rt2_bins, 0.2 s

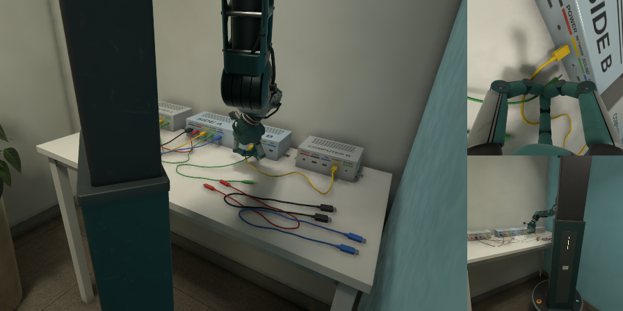R 311 331 38, 37 26 -89, 88 -41 25, 1, tips 0 -10 137, 5 3 133, -9 5 136. Base. Camera -135 -453 454, 39 82 -43, 91 -40 5

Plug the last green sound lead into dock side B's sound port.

0 135 133 126 128 128 130 255 128 127 128 129 129 130 127 129 129 128 128 128
